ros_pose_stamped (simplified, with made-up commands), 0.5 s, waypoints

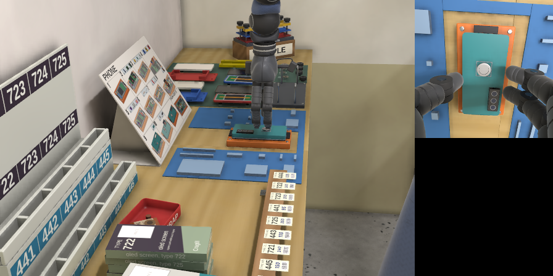R 760 -329 75, 0 0 -100, -56 83 0, 55, tips 0 -39 176, 15 38 178, -15 38 178. Camera -144 774 657, 65 -64 -41, -71 -70 -4
pose: {position: {x: 0.7600, y: -0.3290, z: 0.0745}, orientation: {x: -0.293, y: 0.956, z: 0.000, w: 0.001}}
gripper: {position: 0.0549}
thumb: {thumb_x: 0.0000, thumb_y: -0.0393, thumb_z: 0.1764}
index: {index_x: 0.0152, index_y: 0.0381, index_z: 0.1778}
middle: {middle_x: -0.0152, middle_y: 0.0380, middle_z: 0.1777}

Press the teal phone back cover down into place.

pose: {position: {x: 0.7518, y: -0.3325, z: 0.0903}, orientation: {x: -0.293, y: 0.956, z: 0.000, w: 0.000}}
gripper: {position: 0.0936}
thumb: {thumb_x: 0.0000, thumb_y: -0.0615, thumb_z: 0.1763}
index: {index_x: 0.0152, index_y: 0.0606, index_z: 0.1777}
middle: {middle_x: -0.0152, middle_y: 0.0607, middle_z: 0.1777}
